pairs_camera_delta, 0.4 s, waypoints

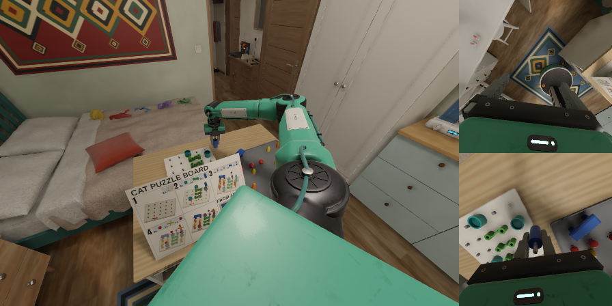R -84 -62 906, -2 74 67, 98 -11 15, 25. L -645 314 27, 0 73 68, 57 -56 60, 110. Base. Head -55 43. Camera 696, 0 -73 -68

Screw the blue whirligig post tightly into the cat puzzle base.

R: position x=-73 y=-3 z=+59 rotation rx=+0.8 ry=+0.8 rz=+0.5 grip=-25 | L: position x=-1 y=+0 z=+0 rotation rx=+0.1 ry=+0.0 rz=+0.0 | base forward=+0 left=+0 turn_left=+0.0
